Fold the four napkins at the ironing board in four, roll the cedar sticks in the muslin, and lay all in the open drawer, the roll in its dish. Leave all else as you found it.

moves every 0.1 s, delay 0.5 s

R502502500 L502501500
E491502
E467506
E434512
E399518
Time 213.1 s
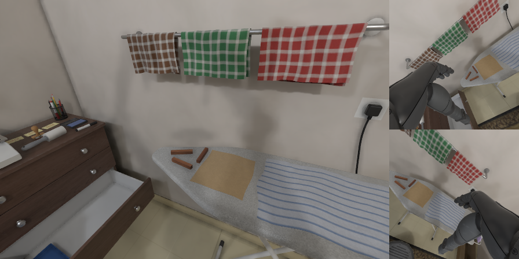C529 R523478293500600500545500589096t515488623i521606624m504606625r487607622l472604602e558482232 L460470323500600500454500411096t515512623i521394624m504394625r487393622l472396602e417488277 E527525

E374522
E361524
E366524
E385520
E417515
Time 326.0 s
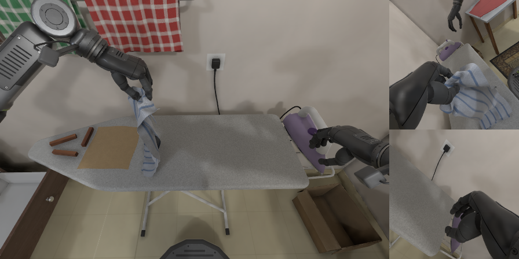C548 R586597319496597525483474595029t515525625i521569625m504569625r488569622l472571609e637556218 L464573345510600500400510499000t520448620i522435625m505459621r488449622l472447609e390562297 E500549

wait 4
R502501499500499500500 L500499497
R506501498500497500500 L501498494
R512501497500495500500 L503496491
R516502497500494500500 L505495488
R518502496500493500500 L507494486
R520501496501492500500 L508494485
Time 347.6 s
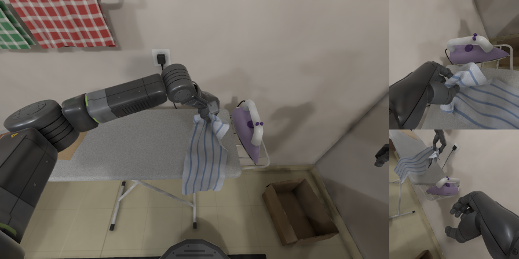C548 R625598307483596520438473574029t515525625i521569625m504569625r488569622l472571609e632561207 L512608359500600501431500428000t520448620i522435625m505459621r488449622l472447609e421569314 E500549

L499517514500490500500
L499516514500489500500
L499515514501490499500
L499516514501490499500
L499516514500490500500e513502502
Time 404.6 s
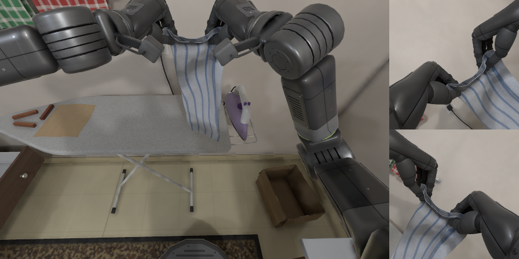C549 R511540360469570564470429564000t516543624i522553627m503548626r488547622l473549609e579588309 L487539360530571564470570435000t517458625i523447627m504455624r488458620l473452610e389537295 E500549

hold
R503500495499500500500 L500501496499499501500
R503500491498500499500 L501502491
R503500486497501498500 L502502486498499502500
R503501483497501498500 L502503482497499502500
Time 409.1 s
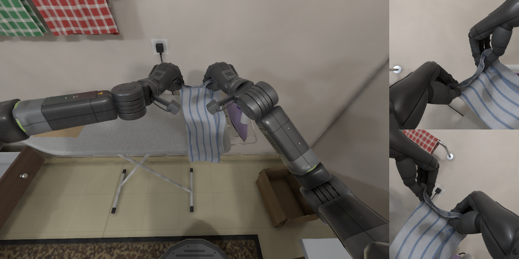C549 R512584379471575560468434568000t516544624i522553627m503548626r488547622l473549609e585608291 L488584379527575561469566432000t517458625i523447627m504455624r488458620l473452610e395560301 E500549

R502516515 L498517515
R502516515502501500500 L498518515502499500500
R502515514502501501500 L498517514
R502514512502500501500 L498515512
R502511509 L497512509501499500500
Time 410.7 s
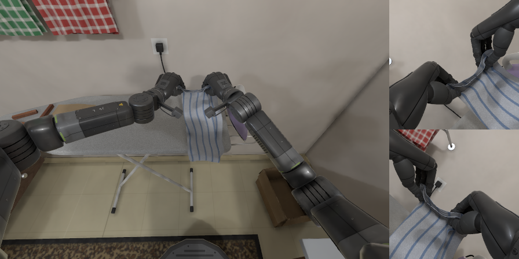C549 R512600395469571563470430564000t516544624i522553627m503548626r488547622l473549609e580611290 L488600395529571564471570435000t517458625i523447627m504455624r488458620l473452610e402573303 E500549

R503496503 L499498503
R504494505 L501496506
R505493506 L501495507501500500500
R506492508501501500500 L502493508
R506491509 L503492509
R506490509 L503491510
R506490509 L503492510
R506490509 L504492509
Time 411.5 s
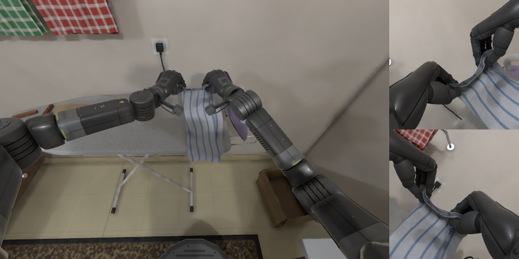C549 R513598396469571563470430564000t516544624i522553626m503548626r488547622l473549609e581610292 L489599396529571564471571435000t517458625i523447627m504455624r488458620l473452610e403573304 E500549

R506490509 L504492509
R507490509 L503491509
R506490509 L503491510
R506491509 L503492509
R505492507 L503494508
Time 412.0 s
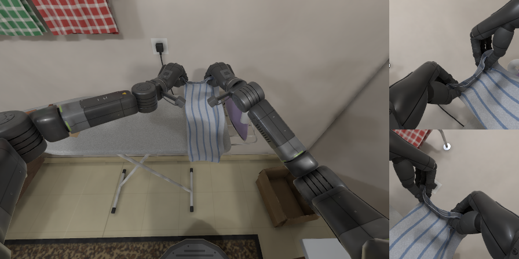C549 R515594401470571564470429564000t516544624i522553626m503548626r488547622l473549609e581606295 L491594401529570565471571436000t517458625i523447627m504455624r488458620l473452610e406570306 E500549

R504493506 L502495506
R503495504 L501496504
hold
hold
hold
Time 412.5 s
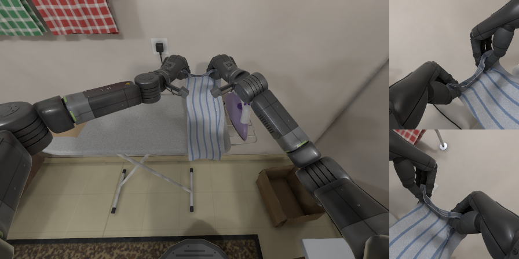C549 R517589406470571564470429564000t516544624i522553626m503548626r488547622l473549609e582601299 L493589406529570565471571436000t517458625i523447627m504455624r488458620l473452610e410566309 E500549

hold
L499501500
hold
hold
hold
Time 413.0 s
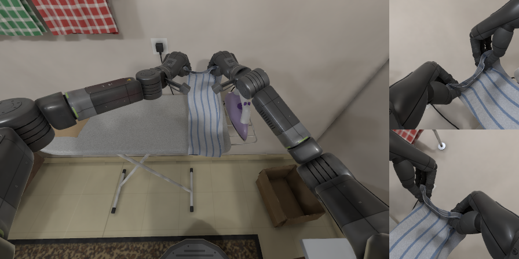C549 R518588407470571564470429564000t516544624i522553626m503548626r488547622l473549609e582599300 L494588407529570565471571436000t517458625i523447627m504455624r488458620l473452610e411565310 E500549

hold
hold
hold
R502504498 L499505498
R502508497 L500510497e501502500
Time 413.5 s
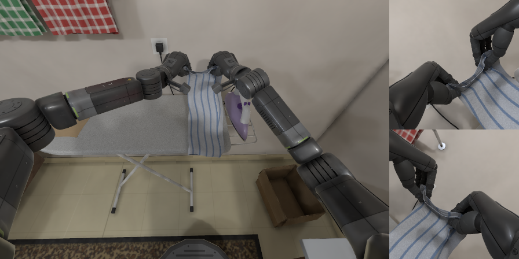C549 R518588407470571564470429564000t516544624i522553626m503548626r488547622l473549609e582599300 L494588407529570565471571436000t517458625i523447627m504455624r488458620l473452610e412565310 E500549

R503514495501500500500 L502516495e501506499
R504518493 L503518494501500499500
R505522491501500500500 L504522491
R504522490 L503523489
R503522488502500500500 L502523487501500500500
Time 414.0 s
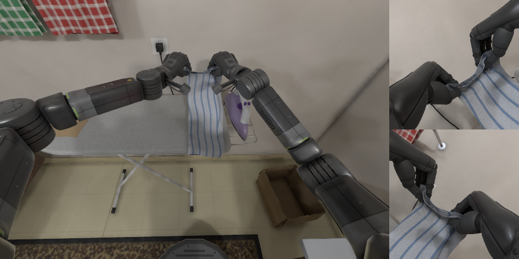C549 R518589407470571564470429564000t516544624i522553626m503548626r488547622l473549609e582599300 L494589407529570565471571436000t517458625i523447627m504455624r488458620l473452610e412565310 E500549

R502522486503500501500 L501522487502500499500
R501521485503499501500 L500521485503500498500e497521491
R500522483503499502500 L499521483504500498500
R501520482504500502500 L499520482505500498500
R500520480504500502500 L500520481505500498500
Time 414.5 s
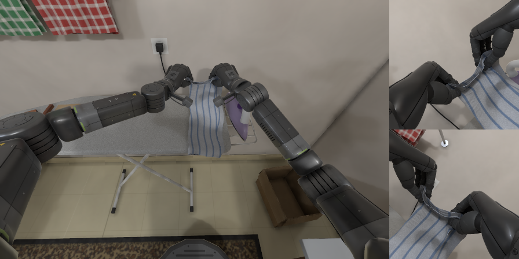C549 R519598403470570565470428563000t516544624i522553626m503548626r488547622l473549609e583604295 L496598403530570565471572437000t517458625i523447627m504455624r488458620l473452610e412573309 E500549

R500519480505500502500 L500520480504500498500
R500518481505500502500 L500519480504500498500
R500519480504500502500 L500519480504500499500e497517486
R500518480504500502500 L500518480505500498500e498516486
R501517480505500502500 L500517480505500498500
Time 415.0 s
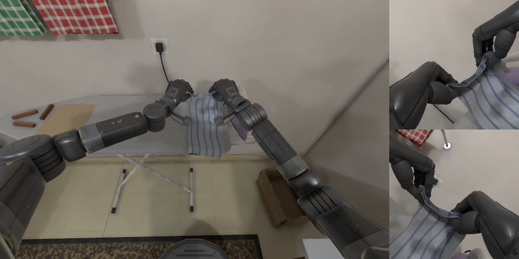C549 R520608396468565569472424558000t516543624i522553626m503548626r488547622l473549609e584613286 L496608396532564569474576441000t517458625i523447627m504455624r488458620l473452610e410585303 E500549

R501518479505500502500 L500519479504500498500
R500517479504500502500 L500517479504500498500
R500516479504500502500 L500516479505500498500
R500516479505500502500 L500517479505500498500
R501517478505500503500 L500517479505500498500
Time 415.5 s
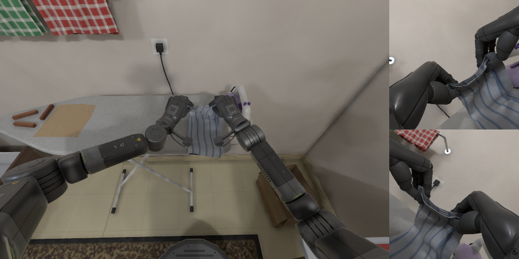C549 R520617387466558574475419552000t516543624i522553626m503548626r488547622l473549609e581622273 L496617386534558574476581447000t517458625i523447627m504455624r488458620l473452610e409597295 E500549

R500517478505500503500 L500517479505500497500
R500517479505500503500 L500516479505500497500e499509489
R500516481505500502500 L500515480505500498500e499507491
R500513482505500502500 L500513482505500498500e500506493
R501510486504500502500 L501511486504500498500
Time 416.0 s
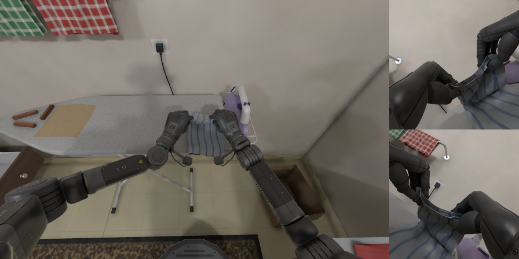C549 R520625377464551578478414546000t516543624i522553626m503548626r488547622l473549609e579628261 L496625377535551578479586454000t517458625i523447627m504455624r488458620l473452610e409606287 E500549

R501508490503499502500 L501509489503500499500
R500505495
hold
hold
hold
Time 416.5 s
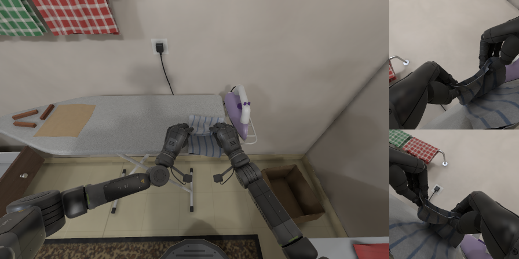C549 R520632367462542582481409538000t516543624i522553626m503548626r488547622l473549609e575631249 L496632367537542582483591461000t517458625i523447627m504455624r488458620l473452610e409610281 E500549

hold
L500501499
hold
R500500499 L499502499
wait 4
R501502498501500500500 L500502497501500499500
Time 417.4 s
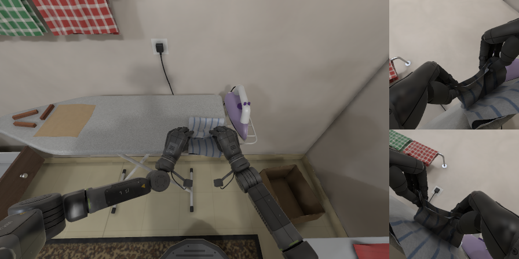C549 R520633365461541582482409536000t516543624i522553626m503548626r488547622l473549609e575632247 L496633365537541583483591463000t517458625i523447627m504455624r488458620l473452610e409612280 E500549

R501504495502500501500 L500504495
R501507492503500501500 L500507493502500499500
R501508490503500502500 L500508492503500498500
R501510489504500502500 L500509490504500498500
R500510488504500502500 L500510489505500498500
R500511487504500502500 L500511488505500498500
R500511487504500502500 L500511488505500498500
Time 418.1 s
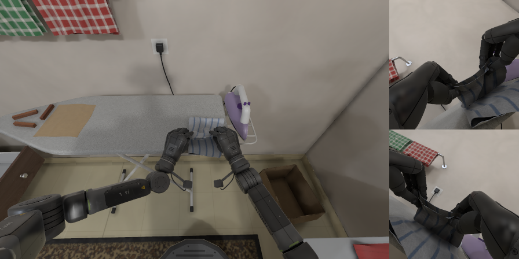C549 R520633365460539583482408535000t516543624i522553626m503548626r488547622l473549609e575632246 L496634364538540584484592464000t517458625i523447627m504455624r488458620l473452610e409612279 E500549

R501512488504500502500 L500510488504500498500
R501512488504500502500 L500510489504500498500
R501511488504500502500 L501509490503501498500
R500509490503500501500 L500509492503500499500
R500508492502500501500 L500507493502500499500
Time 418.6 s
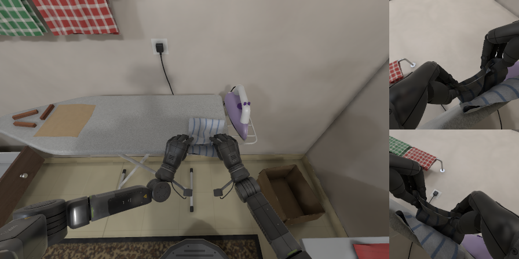C548 R520637359459533585486406530000t516543624i522553626m503548626r488547622l473549609e573632242 L496638359539533586487595470000t517458625i523447627m504455624r488458620l473452610e411615277 E500549

R500506494502500501500 L500506495502500499500
hold
hold
hold
hold
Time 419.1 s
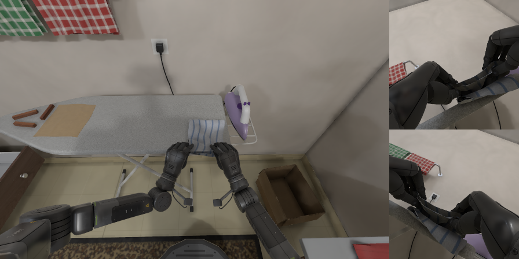C548 R521642353459526587488403523000t516543624i522553626m503548626r488547622l473549609e571633238 L496642354540526588490597476000t517458625i523447627m504455624r488458620l473452610e413617275 E500549

hold
hold
hold
L500501501
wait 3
Rt504533481i497478489m502491494r500502500l499502500 Lt503465480i496524489m501506496r500498500l499498500
Rt502514493i498492496m501503498r499508500l499507501 Lt501484492i498509496m500494500r500492501l497491501
Rt499490500i499510500m499514500r500517500l499516501 Lt499508499i499490500m500485501r497474504l498482501
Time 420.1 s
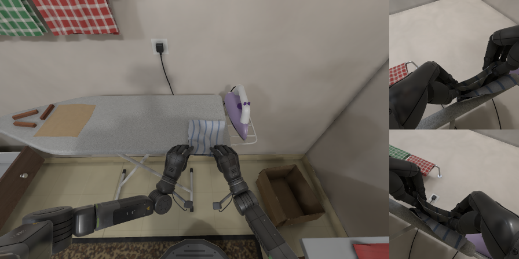C548 R521643352458524588489403522000t516543624i522553626m503548626r488547622l473549609e571633238 L496643353541524588491597478000t517458625i523447627m504455624r488458620l473452610e414618275 E500549

Rt498481501i499514499m497518500r500519500l500518500 Lt498518500i499485500m500478502r498476503l501483500
Rt497477501i499515498m498518500 Lt499521501i498481500m501480501r500486501l501486499
Rt499485501i500510499r500508500l501507499 L500502500t499515501i499490499r501493499l502494499
Rt500495500i500503500m500504500l501504500 Lt500507501m501495500r501497499l500496499
Lt499505500i500502499m500499500
Rt500501500m501499500l500502500 Lt499500500
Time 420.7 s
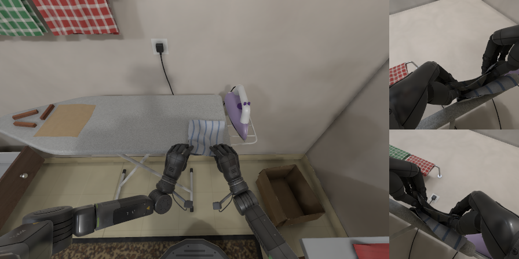C548 R521643352458524588489403522000t517544623i522557627m505552625r487555622l472556610e571633238 L496643353541524588491597478000t516458624i522445627m503450624r488449621l470443610e414618275 E500549

Rt500501500m500499500 Lt500499500l500499500
L500501500
hold
hold
Lt500499500
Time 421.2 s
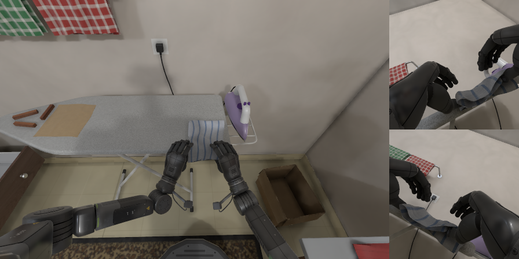C548 R521643352458524588489403522031t515524624i521570625m504570625r487570622l473571610e571633238 L496643353541524588491597478031t515476624i521430625m504430625r487431622l472429609e414618275 E500549

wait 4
R502502497t500498500i500502500m500503500r500502500l500502500 L498502497t500502500i500498500m500498500r500497500l500498500
R504503494t500494500i500506500m500506500r500506500l500506500 L496503494t500507500i500494500m500494500r500494500l500494500
R507503489 L493504489r500494500
R509502486 L492503486
R511502484 L490503484500500501500t500501500m500499500
R512502483 L489502483
R511501483499500500500 L488501482
R511500483e507496480 L488499482499500501500
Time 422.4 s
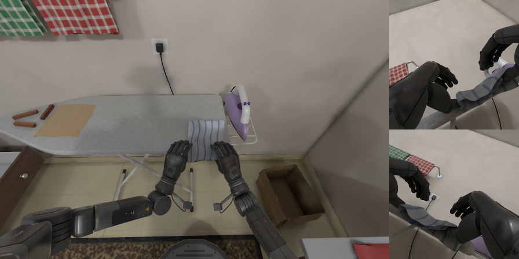C548 R521644351458524588489403522034t515523624i521571626m504572625r487572622l472574609e572633237 L495643352541524588491597478034t515477625i521429625m504428625r488428622l472426609e413618274 E500549

R511497484498500500500 L489498483498500501500
R510495485498500499500 L490495483498500501500
R509491486498500499500 L490492484498500501500
R510490486498500499500 L490490484498500501500
R509489487498500499500 L490489486498500501500
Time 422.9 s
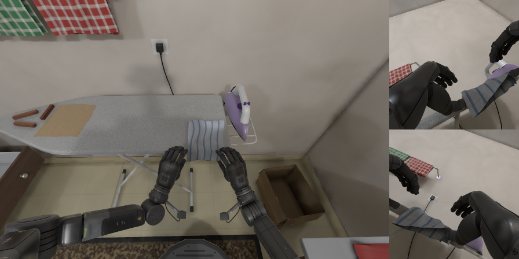C548 R527644343459525588489403522041t515519624i521575626m504575625r487576622l472577609e576631229 L490644344540524588490597478042t515481625i521425625m504425625r487424622l472423609e407617269 E500549

R508490489498500499500 L492489488498500501500
R506491491 L494491491
R504494494499500500500 L496494493499500500500
R503497498 L497497497
hold
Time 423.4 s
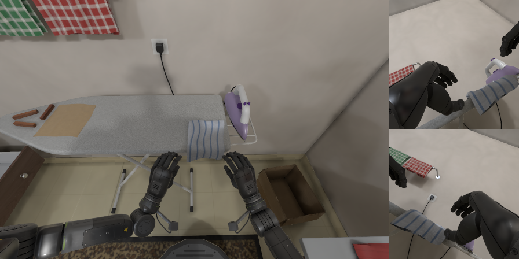C548 R532640335459528587488404525041t515519624i521575626m504575625r487576622l472577609e581628220 L485640335540528587488596474042t515481625i521425625m504425625r487424622l472423609e398613264 E500549

hold
hold
hold
hold
hold
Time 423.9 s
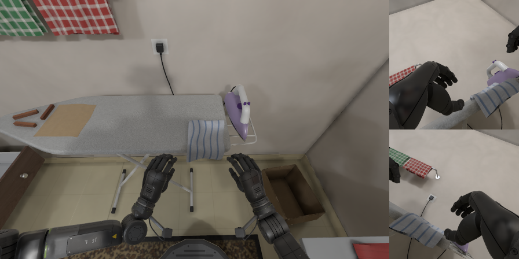C548 R535636331459531586487405528041t515519624i521575626m504575625r487576622l472577609e584626215 L482636330539531587487595472042t515481625i521425625m504425625r487424622l472423609e393610261 E500549

R500503502 L501502501
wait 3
R500493503499501499500t500498500i500502500m500502500r500502500l500502500 L498493503499499500500t500503500i500497500m500498500r500498500l500497500
R499483506498501499500t500497500i500503500m500503500r500503500l500503500 L496484506498499501500r500497500
R498471509498501499500 L493472510498498501500m500498500
R498463512497502499500i500501500 L491463512497498501500r500499500e483480504
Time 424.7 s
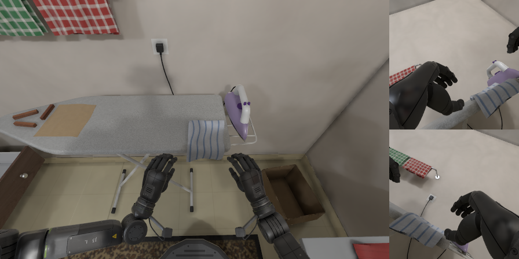C548 R535636331459530586487405528041t515519624i521575626m504575625r487576622l472577609e584626215 L482636330539531587487595472042t515481625i521425625m504425625r487424622l472423609e393610261 E500549

R499455514496503498500 L489455514496497501500e481476506
R499450515496503498500 L489451516496497501500
R499448516496503498500 L490449517496497502500
R498448517496503499500 L491448517496497502500
R499448517496503499500 L492447517496497501500e489475513
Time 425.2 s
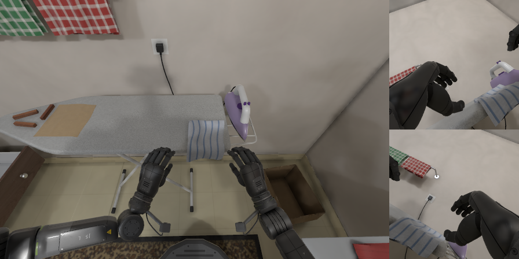C548 R534627333461533586486406530046t515516624i521578626m504578625r487578622l472580609e585625215 L480627333537533587487594470047t515484625i521422625m504423625r487422622l472420609e390607261 E500549

R499448517495503498500 L493448518495497501500e491474517
R500447518493504498500 L494447518493497502500e493472521
R500447518491504497500 L496448518491497503500e496471524
R500448517490503497500 L496448517491497502500e500468527
R500447517490503497500 L496447518490496502500e501464530
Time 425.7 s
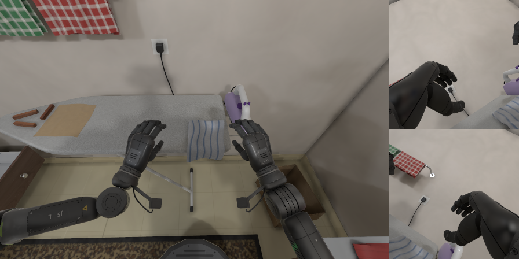C548 R533602341466540585485409538047t515516624i521578626m504578625r487578622l472580609e585628222 L474602340532541586486591462047t515484625i521422625m504422625r487422622l472420609e382596264 E500549

R500449517490504498500 L497449517490496503500e504462531
R500448517490504498500 L498448517490497503500e507460530
R500448517490503497500 L497448516490497502500e508460527
R500447517490503497500 L497447516490497502500e512458526
R500447517491504497500 L498447516490497502500e514460525
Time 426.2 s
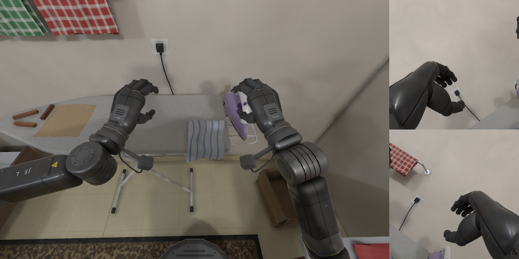C548 R533574349473553580483415551047t515516624i521578626m504578625r487578622l472580609e582629252 L471575349526552581485585450047t515484625i521422625m504422625r487422622l472420609e379582274 E500549

R500446516491504497500e495428557 L499447516491497503500e517459524
R500446516491503497500e502423547 L499447516491497503500e520459523
R501445515491503498500e501423537 L500446516491497502500e523458521
R501450515491503498500e501428527 L501450515491497502500
R500454513493503498500e500434518 L501455513492497502500
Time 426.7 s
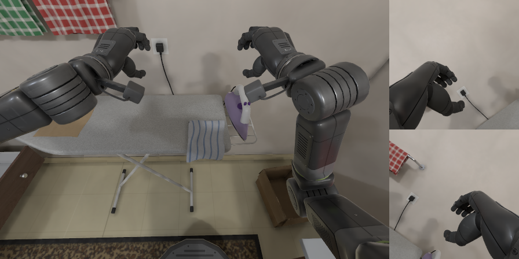C549 R533548358480568571483426566047t515516624i521578626m504578625r487578622l472580609e576610294 L469548357518567572485574435047t515484625i521422625m504422625r487422622l472420609e382563288 E500549

R501465510495502498500 L500466509494498502500
R501474506497501499500 L500475506496498501500
R500487503498501500500 L500488503
L501496501
L500500499
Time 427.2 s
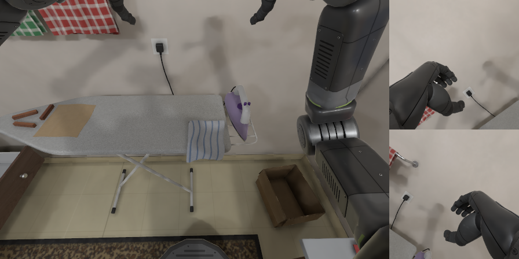C549 R532522366488579559484439578047t515516624i521578626m504578625r487578622l472580609e575574315 L468522365512579560486562423047t515484625i521422625m504422625r487422622l472420609e392543298 E500549

hold
hold
hold
hold
R502500497 L501500498
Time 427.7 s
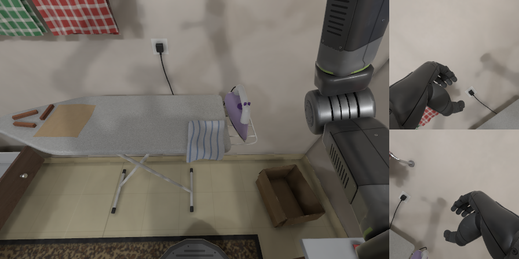C549 R532513369490582556485443581047t515516624i521578626m504578625r487578622l472580609e573559318 L468513368510582556486557419047t515484625i521422625m504422625r487422622l472420609e398535302 E500549

L501500497
hold
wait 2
L500500499 E500494
E500473
E500441
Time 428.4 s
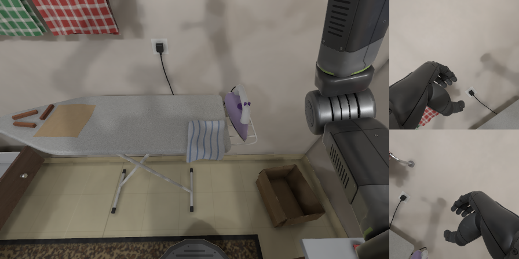C549 R533513368490582556485443581047t515516624i521578626m504578625r487578622l472580609e574559318 L468513367510582557487557419047t515484625i521422625m504422625r487422622l472420609e398535301 E500549

E500410
E500391
E500392
E500414
hold
hold
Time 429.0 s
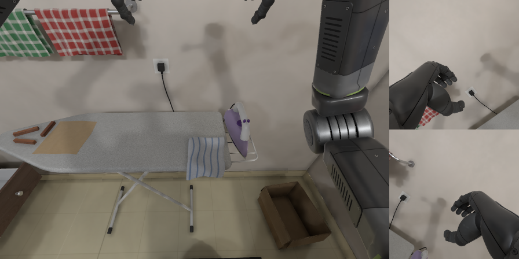C541 R533515366490582556485443581047t515516624i521578626m504578625r487578622l472580609e574562316 L468515366510582557487557419047t515484625i521422625m504422625r487422622l472420609e398537300 E500541

hold
hold
hold
hold
hold
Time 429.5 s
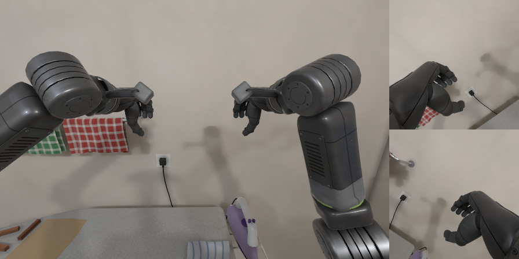C515 R533525363490582556485443581047t515516624i521578626m504578625r487578622l472580609e574571313 L468525362510582557486557419047t515484625i521422625m504422625r487422622l472420609e398546297 E500515

B500501500
B502505500
B505513500
B508521500
B510529500
B513537500
B516543500
B518548501
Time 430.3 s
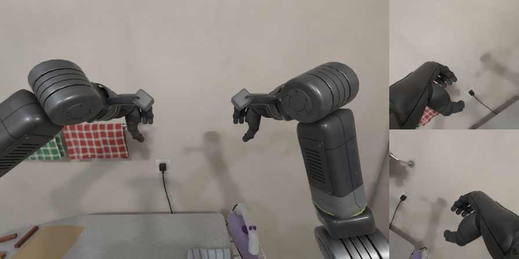C514 R533525363490582556485443581047t515516624i521578626m504578625r487578622l472580609e573571313 L468525362510582557486557419047t515484625i521422625m504422625r487422622l472420609e398547297 E500514

B520553501
B521558500
B523562500
B523563501
B524564501
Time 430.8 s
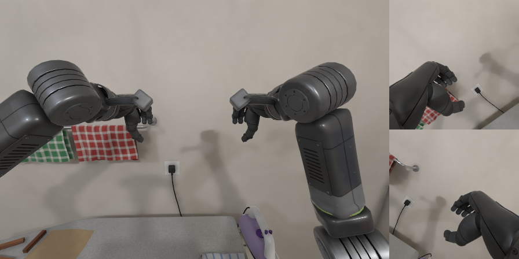C514 R533525363490582556485443581047t515516624i521578626m504578625r487578622l472580609e573571313 L468525363510582557486557419047t515484625i521422625m504422625r487422622l472420609e397547297 E500514

B524566500
B524566500
B523564500
B522560501
B522558501
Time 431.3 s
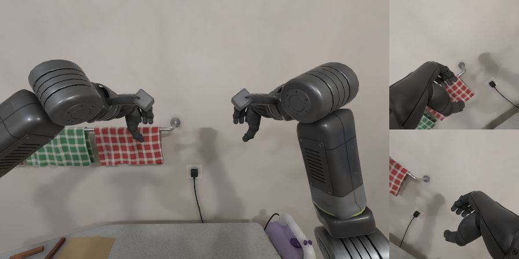C514 R533525363490582556485443581047t515516624i521578626m504578625r487578622l472580609e574571313 L468525362510582557486557419047t515484625i521422625m504422625r487422622l472420609e398547297 E500514

B520553501
B518548500
B515542500
B513536500
B510529500
